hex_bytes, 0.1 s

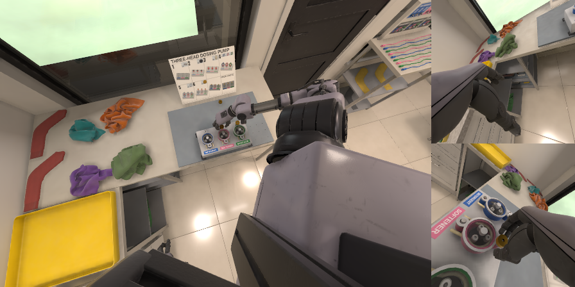R 41 820 381, 1 100 0, -98 1 -22, 34, tips 15 23 125, 23 72 125, 5 71 125, -11 40 66, -27 38 59. L -163 710 -249, 0 100 0, 78 0 -63, 96, tips 15 12 123, 26 -105 124, 5 -106 125, -16 -106 122, -40 -102 103. Base. Camera 1732, 0 95 31, 100 0 0

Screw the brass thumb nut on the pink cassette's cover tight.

7FD8038048048055E1A64800800800800800800800800800800800800800800800800800800800800800000800800800800800800800800800800800800800800800800800800
